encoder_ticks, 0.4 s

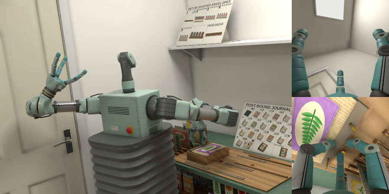R joints 69 30 -76 108 -149 121 137, 455 -118 85, 1 0 -100, 24 97 0, 31, tips 0 -24 147, 20 12 147, -20 12 147. L joints 82 142 82 105 -82 86 -95, -262 79 680, 53 -39 75, 43 -64 -64, 142, tips 0 82 147, 71 -41 147, -71 -41 147. Torso joints 401. Base. Camera -1237 -1199 756, 74 64 -17, 64 -76 -11
2830,2394,1178,3279,357,3422,3603,31,0,-24,147,20,12,147,-20,12,147,2986,3668,2986,3248,1115,3024,969,142,0,82,147,71,-41,147,-71,-41,147,401,0,0,2048

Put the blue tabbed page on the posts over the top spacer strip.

2919,2385,1182,3312,412,3472,3546,23,0,-20,146,16,10,146,-16,10,146,2987,3668,2985,3248,1115,3024,969,142,0,82,147,71,-41,147,-71,-41,147,401,0,0,2048
